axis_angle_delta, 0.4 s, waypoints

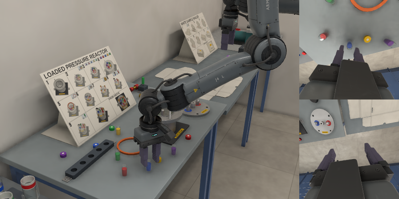R 200 -270 1100, 0 0 -100, 0 -100 0, 94. L 244 397 869, 0 0 -100, -52 -86 0, 34. Base. Camera -163 1182 1510, 42 -80 -43, -88 -47 1

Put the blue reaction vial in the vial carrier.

right position: 0.0 0.0 0.0
left position: 0.0 -0.1 -0.4; rotation: 0.08 -0.96 0.26 0.1; gripper: 0.9
base: 0.0 0.0 0.0
